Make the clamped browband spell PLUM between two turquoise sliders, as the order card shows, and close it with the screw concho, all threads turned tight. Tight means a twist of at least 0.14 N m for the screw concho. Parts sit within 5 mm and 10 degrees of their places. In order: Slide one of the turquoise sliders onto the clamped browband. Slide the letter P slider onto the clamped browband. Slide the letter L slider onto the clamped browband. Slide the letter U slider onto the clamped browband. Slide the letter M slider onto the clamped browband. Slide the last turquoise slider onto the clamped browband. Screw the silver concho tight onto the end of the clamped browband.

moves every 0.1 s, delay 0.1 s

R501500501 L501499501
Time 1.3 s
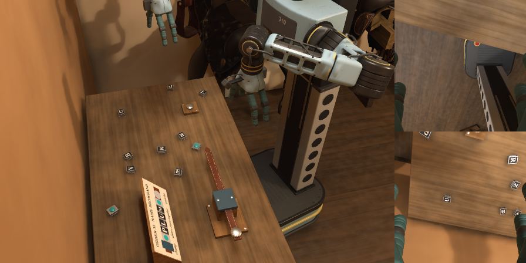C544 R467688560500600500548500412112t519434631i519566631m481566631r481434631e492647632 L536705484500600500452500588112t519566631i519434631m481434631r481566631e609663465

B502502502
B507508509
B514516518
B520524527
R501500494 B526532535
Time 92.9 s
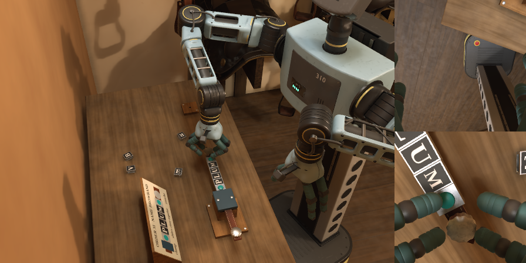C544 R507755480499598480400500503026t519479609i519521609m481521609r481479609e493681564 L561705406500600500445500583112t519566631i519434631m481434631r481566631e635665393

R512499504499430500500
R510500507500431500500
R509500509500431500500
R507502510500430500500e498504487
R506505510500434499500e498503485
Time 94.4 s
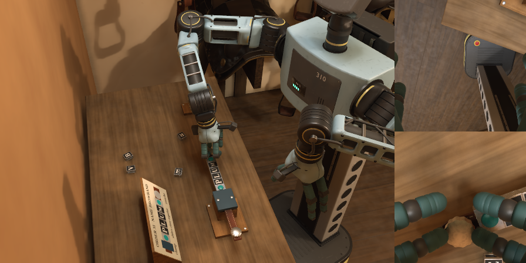C544 R513756485520598497483500402018t519483609i519517609m481517609r481482609e492684560 L561705406500600500445500583112t519566631i519434631m481434631r481566631e635664392

R494500492499567500500t500503498i500495497m500494497r500506497e502497509
R492500492499572500500t500501500i500500501m500498499r500502499e502494507
R490500494499573500500t500500501i500502502m500498500r500503500
R489500497499574500500i500502502
R489500499499574500500
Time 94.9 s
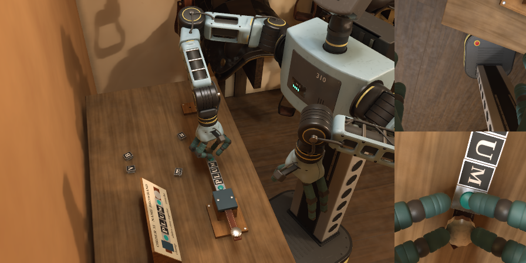C544 R509756480505598481404500471013t519485609i519515609m481517610r481483610e493682564 L561705406500600500445500583112t519566631i519434631m481434631r481566631e635665392

R489501502499574500500m500497499r500504499
R489501504500574500500m500496499
R490501507500574500500m500496498e498499488
R492501509500574500500m500495498r500504498e498499485
R494501511500574501500e498500484
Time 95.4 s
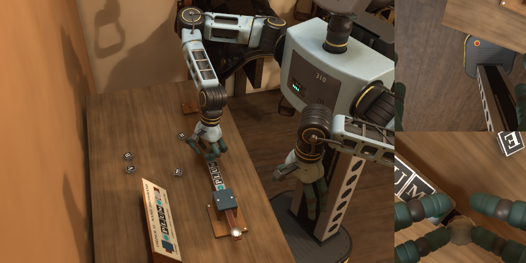C544 R503756482485598486431500572014t519485609i519515609m481518610r481483610e493682561 L561705406500600500445500583112t519566631i519434631m481434631r481566631e635664392

R497501512500574501500m500494498e498502484
R499501513500574501500m500494497r500505497e498503485
R502501513500573500500e499503484
R505501513500573500500m500493497
R508501512501574500500
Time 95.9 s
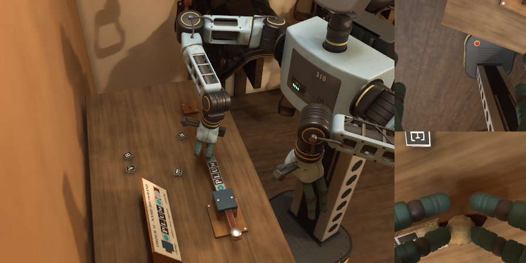C544 R501756487480598504521500598014t519485609i519515609m481517610r481483610e492682556 L561705406500600500445500583112t519566631i519434631m481434631r481566631e635664392

R510501510501574500500r500506497
R512501508501574500500m500492496r500506496
R513501505501574500500r500507496
R514501502501574500500e500505496
R514501500501573499500
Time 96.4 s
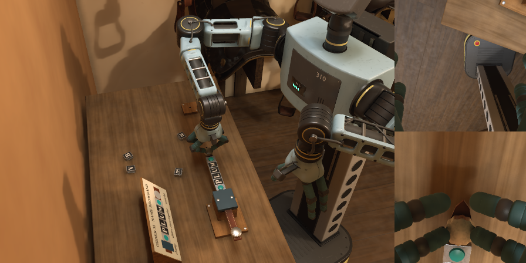C544 R506756491497598520599500515014t519485609i519515609m481517610r481483610e492686553 L561705406500600500445500583112t519566631i519434631m481434631r481566631e635664392

R513501497501573499500m500492495r500508495
R512501495501574499500
R511501492501574499500r500509495
R509501491500570499500m500491495
R506500493500549499500r500510495
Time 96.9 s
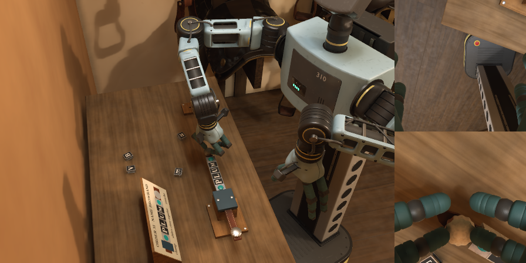C544 R511756489515598514567500426014t519485609i519515609m481516610r481482610e492687556 L561705406500600500445500583112t519566631i519434631m481434631r481566631e635664392

R503500497500526499500m500491494
Rr500510494
Rr500511494
hold
Rm500490493
Rt500494500i500506500m500496494r500506494
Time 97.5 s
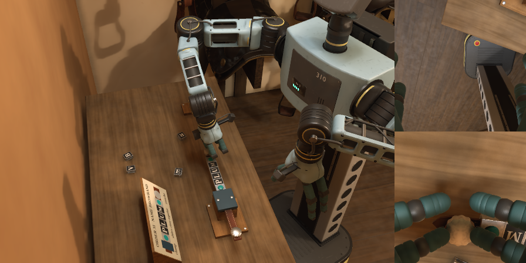C544 R512756488519598508540500408014t519485609i519515609m481517610r481483610e492688558 L561705406500600500445500583112t519566631i519434631m481434631r481566631e635664392

R501500501500499500500m500497494r500505494
R501499501500498500500m500498494r500504494
R501497501500497500500r500503495
R499495502500485500500m500499497r500503496
R497495505500464500500m500501500r500502498e499495492
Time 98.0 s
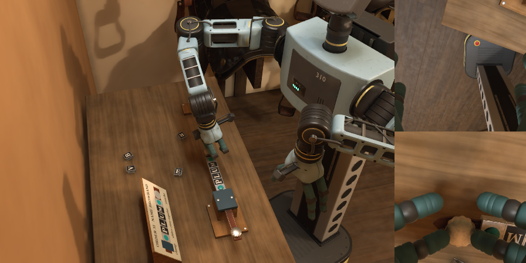C544 R512756488519598509542500409025t519479609i519521609m481516605r481484606e492688558 L561705406500600500445500583112t519566631i519434631m481434631r481566631e635664392

R495497507500445500500m500504503r500496503e499495489
R492498508500435500500m500505504r500494504e499495489
R491499507500432500500e500494488
R490499505500431500500m500502502r500497502
R490500503500430500500
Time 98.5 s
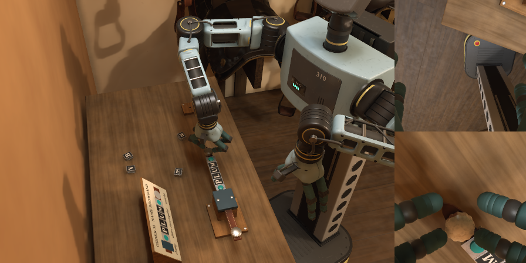C544 R509755491507598520596499470026t519479609i519521609m481520608r481480608e492686554 L561705406500600500445500583112t519566631i519434631m481434631r481566631e635664392

R489499500500430500500
R490500498500431501500
R490499496500431501500
R492499494500431501500e500493505
R493499492500431500500e501492505
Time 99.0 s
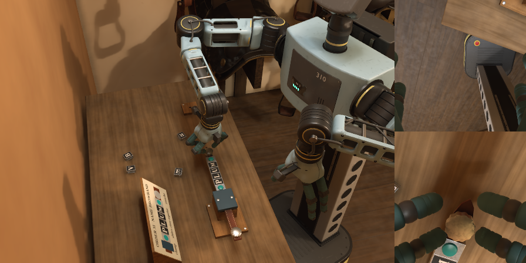C544 R503755489485598514567500574026t519479609i519521609m481521609r481479609e492684554 L561705406500600500445500583112t519566631i519434631m481434631r481566631e635664392

R496500491500431500500
R498500490500430500500
R500499489499430500500
R502499490499430500500e501497515
R504499491499431500500
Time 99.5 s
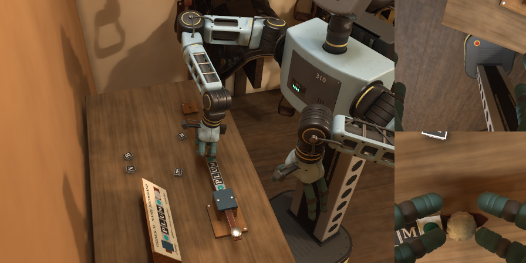C544 R502755484481598494470500595026t519479609i519521609m481521609r481479609e492682559 L561705406500600500445500583112t519566631i519434631m481434631r481566631e635665392

R507500492499431501500
R509501493499431501500
R510500494499431500500
R511499496500430500500
R511499499500430500500
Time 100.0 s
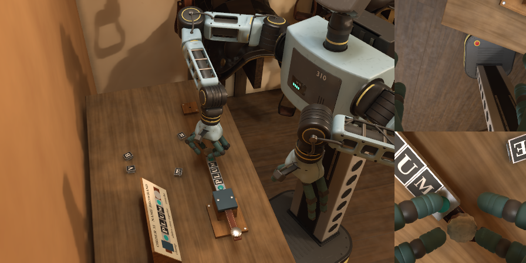C544 R506755480495598480403500523026t519479609i519521609m481521609r481479609e493683564 L561705406500600500445500583112t519566631i519434631m481434631r481566631e635664392

R512499501500430500500e500500503
R512499503499431500500e500501500
R511499505499431500500e500500496
R510500508500431500500
R508501509500430500500
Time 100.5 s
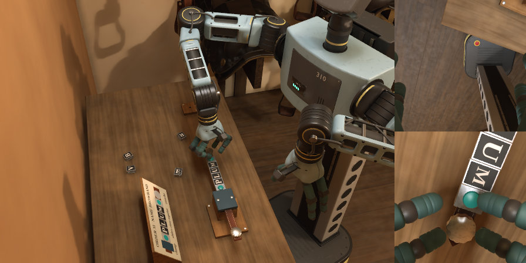C544 R511755482514598485430499428026t519479609i519521609m481521609r481479609e493683564 L561706406500600500445500583112t519566631i519434631m481434631r481566631e635665393

R506503511500430499500
R504504510500442499500
R503503507500465499500
R502501503500485500500
hold
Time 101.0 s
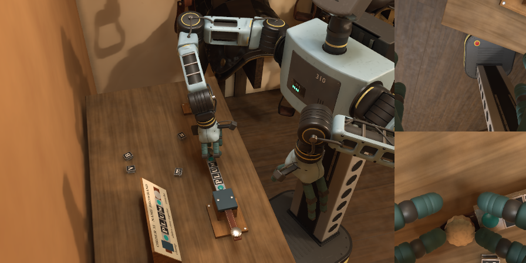C544 R513756485521598498494500400026t519479609i519521609m481521609r481479609e492685561 L561705406500600500445500583112t519566631i519434631m481434631r481566631e635665393

hold
hold
R500500499500508500500t500505500i500495500m500495500r500505500
R500500498500518500500
R498500495500537500500t500505500i500495500m500495500
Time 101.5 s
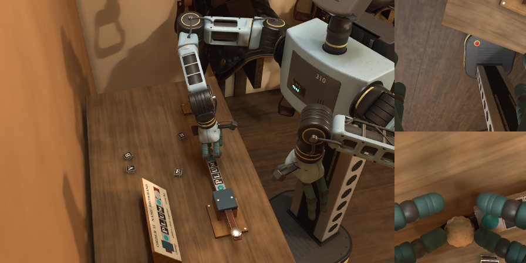C544 R513756485521598498491500400021t519481609i519519609m481519609r481481609e492685560 L561705406500600500445500583112t519566631i519434631m481434631r481566631e635665393

R497500492500555500500t500502498i500495497m500495497r500505497
R494500491500567500500t500505496i500491493m500490493r500510493e502495509
R493500492500572500500t500506495i500489492m500488491r500513491e501494508
R491500494500573500500t500504497i500494495m500490492r500511492e501495506
R490500496499574500500t500497503i500506505m500499500r500502500e501495502
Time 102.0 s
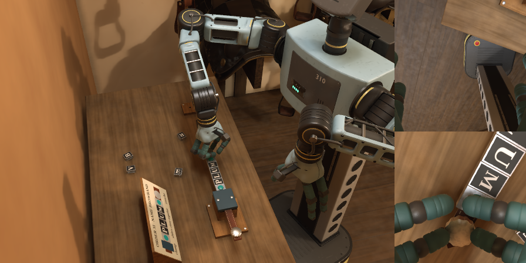C544 R510756481512598484419500442003t519488606i519508603m481517609r481483609e493684564 L561705406500600500445500583112t519566631i519434631m481434631r481566631e635665393

R489500499499574500500m500498501
R489500501500574500500r500503501
R490500504500574500500m500497500r500503500
R490500507500574500500r500503500
R492501509500574501500m500496499
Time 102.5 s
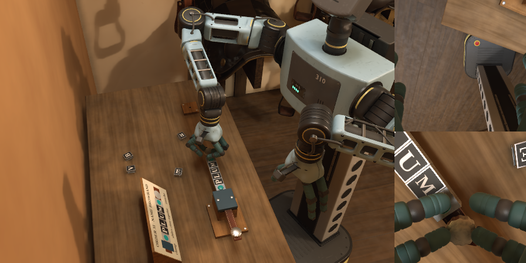C544 R505756481491598482411500546014t519485609i519515609m481518610r481484610e493683563 L561705406500600500445500583112t519566631i519434631m481434631r481566631e634666393

R494501511500574501500m500495499r500503499e498499484
R497501512500574501500
R499501513500574501500m500494498
R502501513500574500500r500504498
R505501513501573500500m500494497
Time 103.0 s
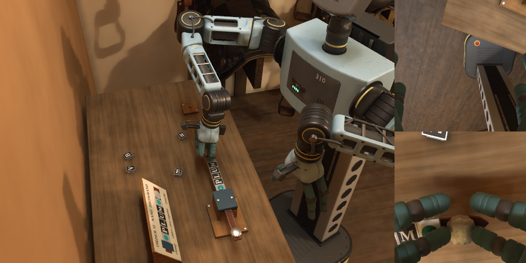C544 R501756486480598500500500600014t519485609i519515609m481517611r481483610e492683558 L561705406500600500445500583112t519566631i519434631m481434631r481566631e635665393

R507501511501573500500r500504497e499505487
R510501510501574500500m500493496r500505497e500504487
R512501508501574500500
R513501505501574500500m500493496
R514501502501574500500
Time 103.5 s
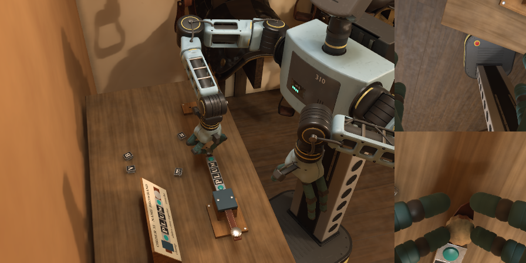C544 R504756491491598517589500546014t519485609i519515609m481517610r481483610e492685554 L561705406500600500445500583112t519566631i519434631m481434631r481566631e634666393

R514501500501574500500m500492495r500506496
R513501497501574499500r500507496
R512501495501573499500e500503505
R511501492500573499500r500508496
R509501491500570499500m500492495
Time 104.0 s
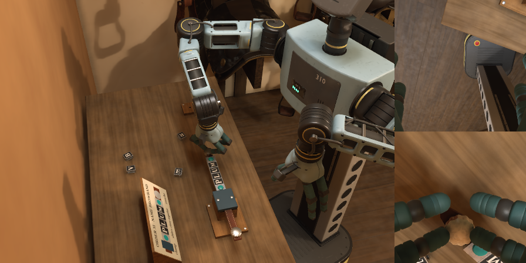C544 R511756490513598515575500434014t519485609i519515609m481516610r481482610e492688556 L561705406500600500445500583112t519566631i519434631m481434631r481566631e634665393

R506500493500550499500r500509495
hold
hold
R501500500500502499500m500491494r500510494
hold
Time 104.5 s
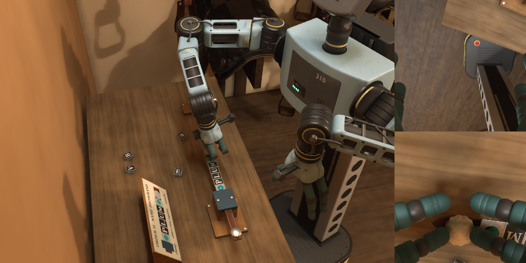C544 R512756488519598508540500408014t519485609i519515609m481516610r481482610e492688558 L561705406500600500445500583112t519566631i519434631m481434631r481566631e635665393

Rr500511494
R501500501500499500500t500494500i500506500m500497495r500505495
R501498501500497500500m500498494r500504495
R500497503500484500500m500499495
R497495506500463500500m500499496r500503496
R495496507500444500500m500502500r500502496
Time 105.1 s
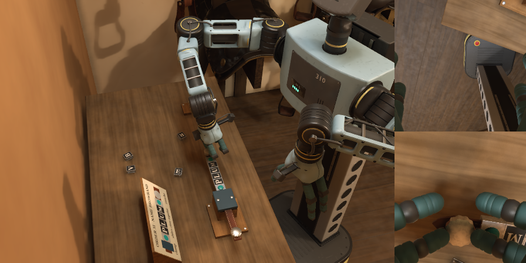C544 R512756488519598509544500410025t519479609i519520609m481516606r481482608e492688558 L560705406500600500445500583112t519566631i519434631m481434631r481566631e635665393

R493498508500434500500m500505503r500497501
R491499507500431500500m500505504r500495503
R490499505500431500500r500495504e500493491
R489499503500431500500
R489499500500431501500
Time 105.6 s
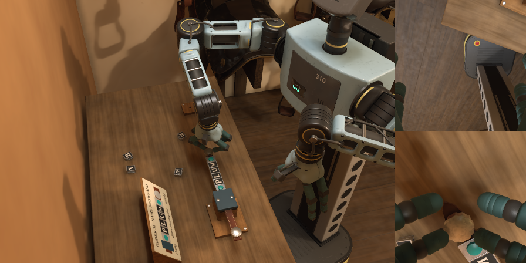C544 R508755491505598520598499481026t519479609i519521609m481520608r481481608e492687554 L561705406500600500445500583112t519566631i519434631m481434631r481566631e635665393

R490500498500431501500
R490499495500431501500r500499500
R492499494500430500500
R493499492500430500500e501493506
R495500491500430500500
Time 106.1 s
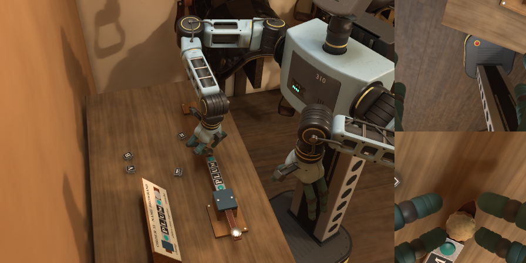C544 R503755489484598512559500581026t519479609i519521609m481521609r481479609e492685554 L561705406500600500445500583112t519566631i519434631m481434631r481566631e635665393

R497500490500431501500
R500500490500431500500
R503499490499431500500e501497515
R505499490499431500500
R507499491499431500500
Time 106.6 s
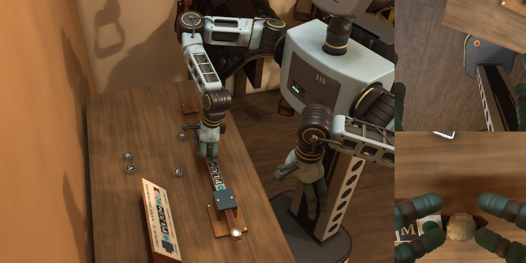C544 R502755483481598492460500592026t519479609i519521609m481521609r481479609e493683560 L561705406500600500445500583112t519566631i519434631m481434631r481566631e635665393

R508500493499430500500
R510500495499430500500
R511500497499430500500
R512499499499431500500e501501506
R512499501500431500500e500500503
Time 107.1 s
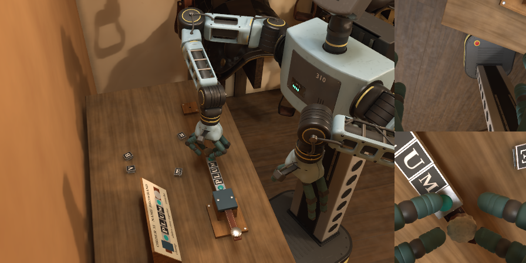C544 R506755480495598480403500523026t519479609i519521609m481521609r481479609e493684564 L561705406500600500445500583112t519566631i519434631m481434631r481566631e635665392

R512499503500431500500e500500497
R511500505500430500500
R510500507499430500500
R508500509499430500500
R506503511500430499500e498504487
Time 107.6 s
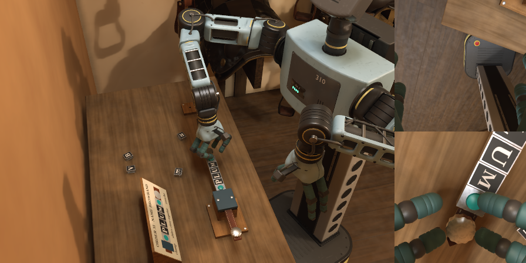C544 R511755482516598487438499421026t519479609i519521609m481521609r481479609e493685563 L561705406500600500445500583112t519566631i519434631m481434631r481566631e634666393

R504505510500443499500e498502486
R503503506500465500500e499501491
R502501503500485500500
hold
hold
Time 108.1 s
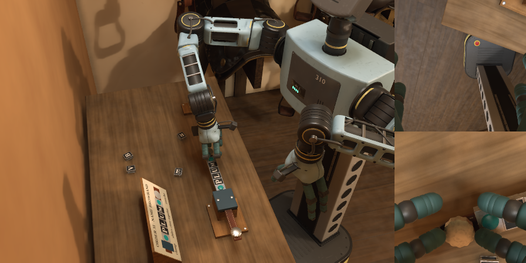C544 R513757485521598499495500400026t519479609i519521609m481521609r481479609e492686560 L561706406500600500445500583112t519566631i519434631m481434631r481566631e634666393

hold
R500500500500508500500t500505500i500495500m500495500r500505500
R499500498500518500500
R498500495500538500500t500505500i500495500r500505500
R496500492500555501500t500502499i500497498m500497498r500503498
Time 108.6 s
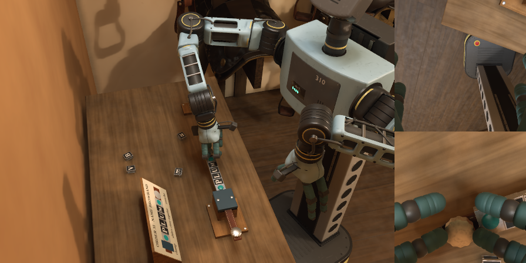C544 R512757485521598496483500402018t519483609i519517609m481517609r481482609e493686561 L561705406500600500445500583112t519566631i519434631m481434631r481566631e634666393

R495500491500567500500t500504497i500493495m500492495r500509495e502495508
R493500492500572500500t500507495i500489492m500488491r500513491
R491500494499573500500t500505496i500491494m500488492r500512492
R490500496499573500500t500502499i500496498m500489493r500511493
R489500499499573500500t500495503i500508506m500498500r500502500
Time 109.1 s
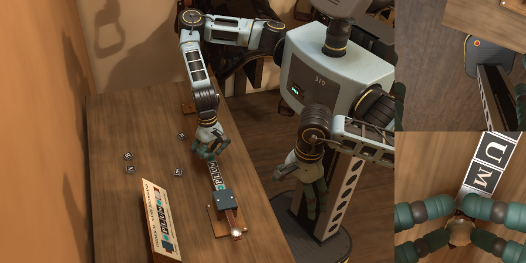C544 R509757481510598483413500451002t519489605i519508603m481517609r481483609e493684564 L561705406500600500445500583112t519566631i519434631m481434631r481566631e634667393

R489500501499574500500r500503500
R490500504500574500500t500496503m500498500e499495491
R490500506500574500500m500497500
R492500509500574500500r500503500
R494500511500574501500i500500501m500496500
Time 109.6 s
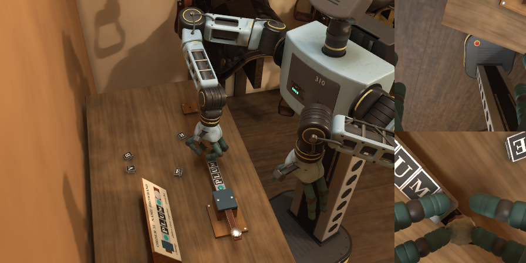C544 R504756481489598483416500555014t519485609i519515608m481517610r481483610e493683562 L561705406500600500445500583112t519566631i519434631m481434631r481566631e634667393

R496501512500574501500m500496499r500504499
R498501513500574501500m500495498e498501482
R501501513500574500500r500504498e499501482
R504501513501574500500
R507501512501574500500m500494497r500505497
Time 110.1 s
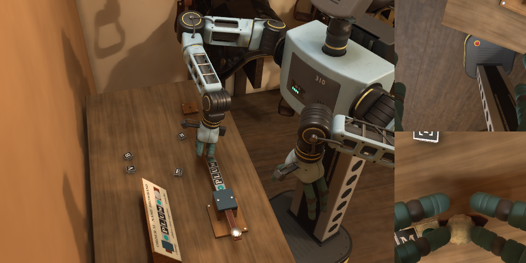C544 R502756487480598504521500598014t519484609i519515609m481517610r481483610e493683555 L561705406500600500445500583112t519566631i519434631m481434631r481566631e634666393

R509501510501574500500
R511501508501574500500
R512501506501574500500m500493496e499506496
R513501503501573500500r500506496e500503496
R514501501501573500500
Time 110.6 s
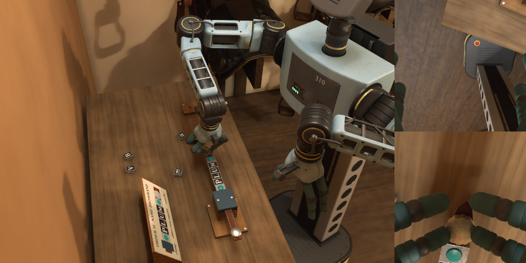C544 R505756491493598519593500536014t519484609i519515609m481517610r481483610e492685553 L561705406500600500445500583112t519566631i519434631m481434631r481566631e634666393

R513501498500574499500m500492496
R512501495500574499500r500507496
R511501493500574499500m500492496
R509501492501570499500r500508495
R506501494501549499500m500492495
